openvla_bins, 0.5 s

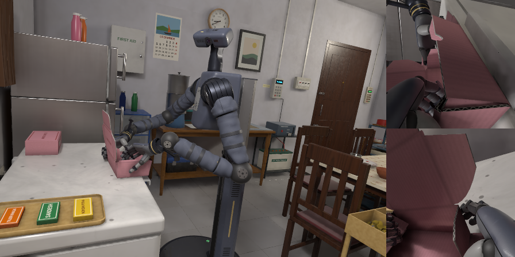R -356 124 1221, 44 63 -64, -84 3 -55, 96, tips 14 -31 111, 20 122 113, 4 123 114, -12 119 114, -28 115 95. L -274 164 1059, -69 70 -16, 50 31 -81, 55, tips 15 -12 124, 21 -86 125, 4 -79 125, -12 -76 122, -28 -81 109. Base. Camera 1281, 10 -98 -19

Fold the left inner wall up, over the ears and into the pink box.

128 128 128 128 128 128 255 128 131 131 128 125 130 128 126 129 128 126 129 129 128 128 126 120 129 127 124 132 110 128 115 127 128 133 128 128 130 127 128 129 128 128 129 128 128 128 128
